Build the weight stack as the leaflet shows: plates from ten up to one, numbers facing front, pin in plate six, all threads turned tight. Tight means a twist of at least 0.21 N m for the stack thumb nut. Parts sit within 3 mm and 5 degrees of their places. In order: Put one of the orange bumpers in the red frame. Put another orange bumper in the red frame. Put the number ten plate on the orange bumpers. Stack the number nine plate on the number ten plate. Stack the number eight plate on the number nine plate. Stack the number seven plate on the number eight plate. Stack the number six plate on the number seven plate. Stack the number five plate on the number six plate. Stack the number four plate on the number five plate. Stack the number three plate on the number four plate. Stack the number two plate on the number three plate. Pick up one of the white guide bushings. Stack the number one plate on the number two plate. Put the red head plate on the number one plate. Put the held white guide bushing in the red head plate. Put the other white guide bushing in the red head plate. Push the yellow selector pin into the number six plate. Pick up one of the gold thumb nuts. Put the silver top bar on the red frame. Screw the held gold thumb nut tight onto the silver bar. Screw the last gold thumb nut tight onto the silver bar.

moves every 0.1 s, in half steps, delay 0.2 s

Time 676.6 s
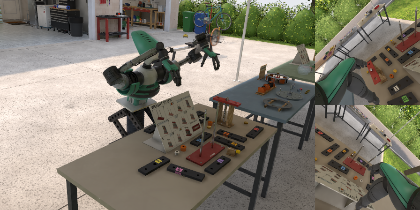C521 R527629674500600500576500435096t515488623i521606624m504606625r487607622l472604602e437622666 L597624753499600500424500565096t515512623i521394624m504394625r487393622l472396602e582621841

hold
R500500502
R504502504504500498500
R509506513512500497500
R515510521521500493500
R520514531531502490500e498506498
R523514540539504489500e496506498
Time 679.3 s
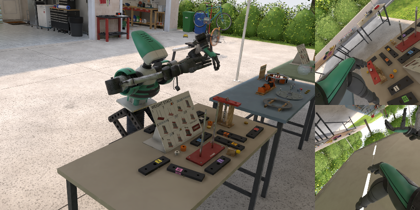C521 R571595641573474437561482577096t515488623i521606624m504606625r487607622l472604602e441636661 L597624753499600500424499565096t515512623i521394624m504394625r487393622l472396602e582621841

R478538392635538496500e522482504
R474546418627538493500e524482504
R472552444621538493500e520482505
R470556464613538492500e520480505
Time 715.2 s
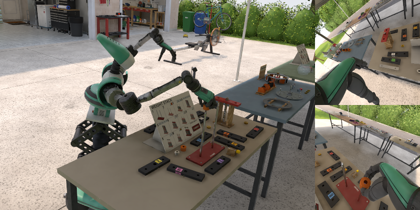C521 R572642616513591539595499470028t516525624i524568625m507568625r490543556l478542551e469641606 L523624794499600499401499490096t515512623i521394624m504394625r487393622l472396602e449622843

hold
R500502500
R500506500
R498510500
R498510500
R498510500
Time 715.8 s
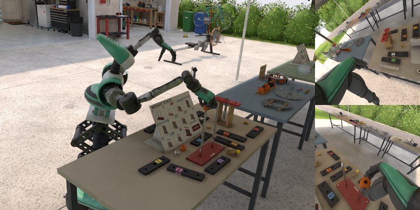C521 R572643616513591539595499470028t516525624i524568625m507568625r490543556l478542551e468642606 L523624794499600499401499490096t515512623i521394624m504394625r487393622l472396602e449622843

R500510500
R500510500
R500510500
R500510500
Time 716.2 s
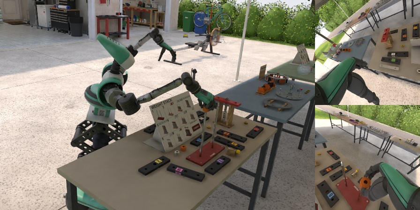C521 R572645615513591539595499470028t516525624i524568625m507568625r490543556l478542551e468642605 L523624794500600499401499490096t515512623i521394624m504394625r487393622l472396602e449622843

R500510500
R498510500
R498510500
R500510500
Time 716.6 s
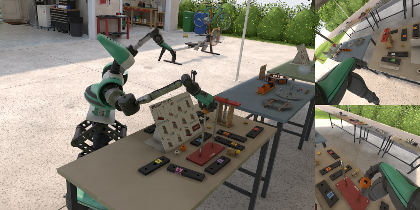C521 R572647615513591539595499470028t516525624i524568625m507568625r490543556l478542551e467643605 L523624794499600499401499490096t515512623i521394624m504394625r487393622l472396602e449622843

R500510500
R500508500
hold
hold
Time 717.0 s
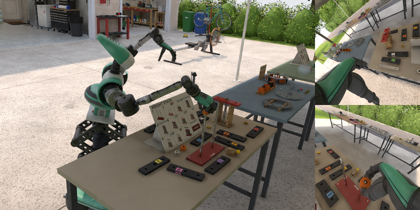C521 R572649615513591539595499470028t516525624i524568625m507568625r490543556l478542551e466644605 L523624794499600499401499490096t515512623i521394624m504394625r487393622l472396602e449622843

Rt500511498
hold
R500508500
R500524500
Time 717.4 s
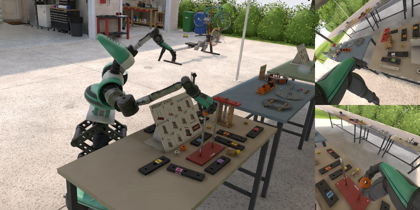C521 R572650615513591539595499470028t516525624i524568625m507568625r490543556l478542551e466644604 L523624794499600499401499490096t515512623i521394624m504394625r487393622l472396602e449622843

R498552500
R498582500
R498604498
R500616498
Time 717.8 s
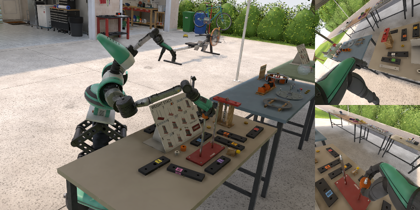C521 R572657616513591539595499470028t515525624i524568625m507568625r490543556l478542551e464646604 L523624794499600499401499490096t515512623i521394624m504394625r487393622l472396602e449622843

R500618500
R498622500
R498620500
R498620498
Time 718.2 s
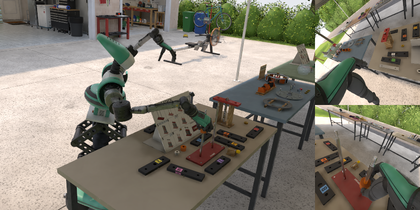C521 R572680616513591539595499470028t515525624i524568625m507568625r490543556l478542551e459651601 L523624794500600499401499490096t515512623i521394624m504394625r487393622l472396602e449622843

R500614498
R500608500
R500588500e512508503
R498562500e510502503
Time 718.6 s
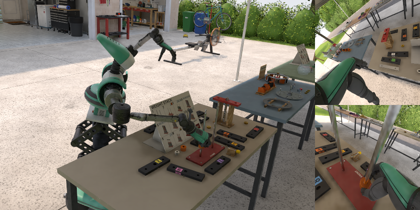C521 R572707616513591539595499470028t515525624i524568625m507568625r490543556l478542551e458655601 L523624794500600499401499490096t515512623i521394624m504394625r487393622l472396602e449622843

R500534498
R498526500
R498518500
hold
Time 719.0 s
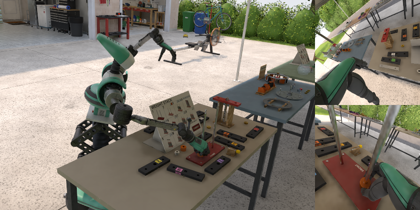C521 R572716616513591539595499470028t515525624i524568625m507568625r490543556l478542551e459655601 L523624794500600499401499490096t515512623i521394624m504394625r487393622l472396602e449621843

hold
R500500498t500508498i499495499m500496499
R500498500t500503500i500498500m500499500
R500498500t500499500i500501500m500501500
Rt500499500i500501500m500502500
Rt500498500i500502500m500502500
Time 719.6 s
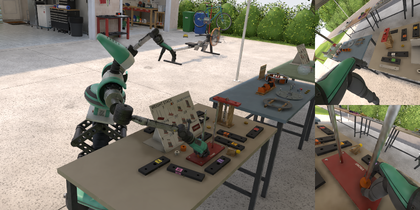C521 R572718616513591539595499470028t516525624i524568625m507568625r490543556l478542551e460656601 L523624794499600499401499490096t515512623i521394624m504394625r487393622l472396602e449621843

Rt500498500i500502500m500503500
Rt500495500i500505500m500506500r500499501l500499501
Rt500491500i500510500m500510500r500499502l500500503
R500490500t499496500i499504500m500504500r500498506l500499504
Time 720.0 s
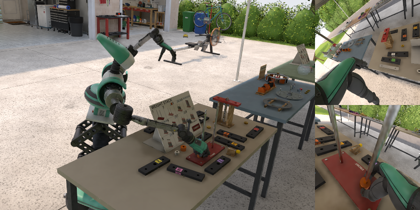C521 R572718616513591539595499470035t516521625i524572625m507572625r490543556l478542551e460656601 L523624794499600499401499490096t515512623i521394624m504394625r487393622l472396602e449621843

R500476500t499493500i499507500m499506500r500499504l501498506
R500448500m499505500r500497504
R500420500t500495500r500498503l500499502
R500396500r500499503l500500502
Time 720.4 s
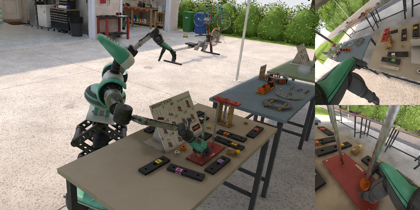C521 R572713616513591539595499470051t515514625i523580626m506580625r490541561l478540557e459655601 L523624794499600499401499490096t515512623i521394624m504394625r487393622l472396602e449621843

R500378500r500500502
R500370500
R500368500r500501502
R500368500
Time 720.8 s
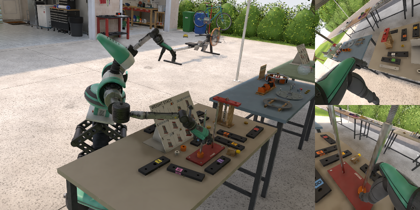C521 R572690615513591539595499470056t515511625i523582625m506583625r490539564l478540559e457652601 L523624794499600499401499490096t515512623i521394624m504394625r487393622l472396602e449621843

R502368502l501499501
R502370502e531468514 Le498500500
R500376502
R496382502500498500500
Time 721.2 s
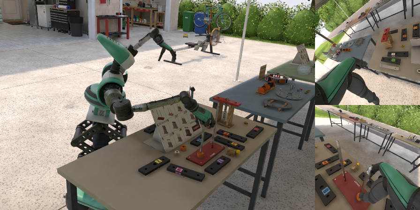C521 R572666616513591539595499470056t515511625i523582625m506583625r490540566l479539559e460650602 L523624794499600499401499490096t515512623i521394624m504394625r487393622l472396602e449621843

R492392505500494502500
R477408512500486500500
R454432523500476500500
R436476532500466500500
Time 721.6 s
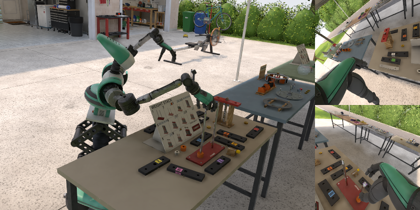C521 R570641617511591540597499474056t515511625i523582625m506583625r490540566l479539560e468641606 L523624794499600499401499490096t515512623i521394624m504394625r487393622l472396602e449621843

R427524535500462500500
R429566535502458500500
R431592535502454500500
R437606536502450502500
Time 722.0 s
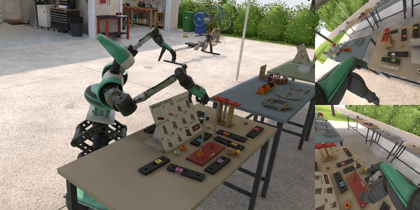C521 R556643624501591541600499499056t515511625i523582625m506583625r490540566l479539560e460645602 L523624794499600499401499490096t515512623i521394624m504394625r487393622l472396602e449621843

R447616536502446502500
R464624532504442502500
R484630525504438502500
R503634516502440502500
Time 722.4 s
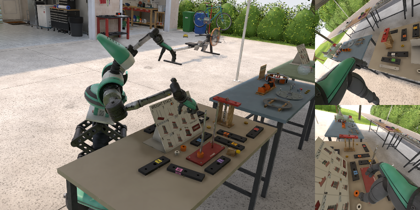C521 R546662630488591539595500531056t515511625i523582625m506583625r490540566l479539560e452650599 L523624794499600499401499490096t515512623i521394624m504394625r487393622l472396602e449621843

R513634511502444502500e559504514
R516626507502454500500
R514612505500468498500
R506594504498480500500
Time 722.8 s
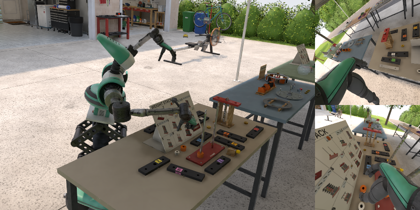C521 R546689633471590533575500566056t515511625i523582625m506583625r490540566l479539560e458652601 L523624794500600499401499490096t515512623i521394624m504394625r487393622l472396602e449621843

R502566500
R500538500
R500516500500500498500
hold
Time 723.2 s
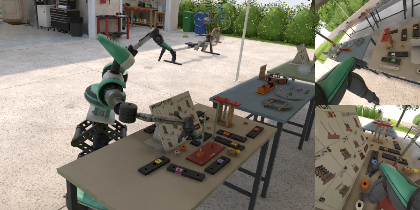C521 R547707633468590529566500575056t515511625i523582625m506583625r490540566l479539560e466655604 L523624794499600499401499490096t515512623i521394624m504394625r487393622l472396602e449621843

hold
hold
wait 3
R504510506t500501500m500499500
R509524515t500505500i500497500m500497500r500500499l500500499
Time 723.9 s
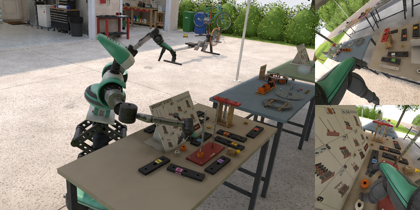C521 R547707633468590529566499575056t515511625i523582625m506583625r490540566l479539560e466655604 L523624794499600499401499490096t515512623i521394624m504394625r487393622l472396602e449621843

R513546519t500502500i500498500m500498500r499500500l500501500
R513558519t500502500
R509556513t500506499i500496499m500496499r500500499l500500499
R506542506500500500500t500501500i500499500m500499500r501500500l500499500
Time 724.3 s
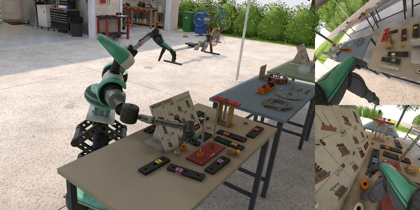C521 R549715637468590529566499575051t515514625i523580625m506581625r490540566l479539560e469657605 L523624794500600499401499490096t515512623i521394624m504394625r487393622l472396602e449621843

R500522502t500506500i500497500m500496500r500500499l500500499
Rt500498500i500501500m500501500r500500501l500500501
hold
R500498500
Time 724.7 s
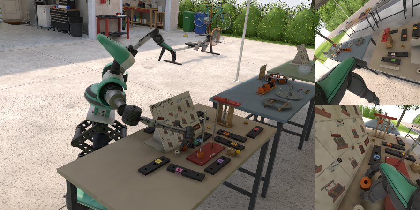C521 R550721637468590529566500575045t515518625i523577625m506578625r490540565l478539559e471659607 L523624794499600499401499490096t515512623i521394624m504394625r487393622l472396602e449621843

Rt500503500i500498500m500497500
Rt500509500i500492500m500491500
Rt500512500i500489500m500489500
Rt500511500i500489500m500489500
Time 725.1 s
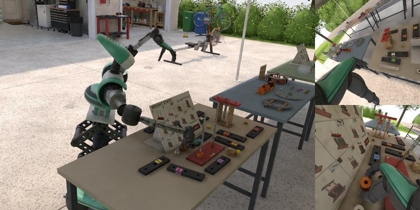C521 R550721637468590529566500575042t515519624i523576625m506576625r490540566l478539560e471659606 L523624794499600499401499490096t515512623i521394624m504394625r487393622l472396602e449621843

Rt500501500i500498500m500499500
Rt500503499m500500499r500500499l501500499
Rt501508497i500499499m500499498r500500497l501500497
Rt501511497i499497499m500496498
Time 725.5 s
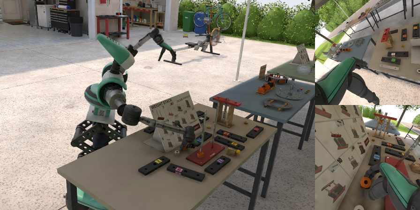C521 R550721637468590529566499575031t515523625i524569625m506569625r490540566l478539560e471659606 L523624794500600499401499490096t515512623i521394624m504394625r487393622l472396602e449621843

Rt501509498m500496499r500500497
Rt500509499i499494499m500494499r500500497l501500497
hold
Rr500500497
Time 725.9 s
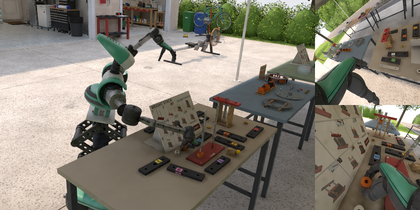C521 R550721637468590529566499575029t515526624i523570625m506570625r490540563l479539557e471659606 L523624794499600499401499490096t515512623i521394624m504394625r487393622l472396602e449621843

Rt501510498r500500497l500500498
R500496500
R500484500r500501497l500501498
R500466500
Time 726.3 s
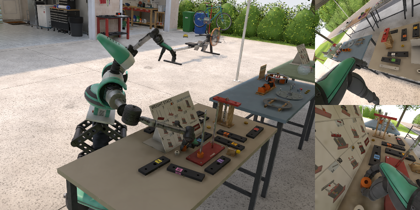C521 R550721637468590529566499575029t515525624i523569625m506569625r490540559l479539554e471659606 L523624794499600499401499490096t515512623i521394624m504394625r487393622l472396602e449621843

R500436500
R500410500r499501499l500501499
R500388500e490470493
R500378500e494468498
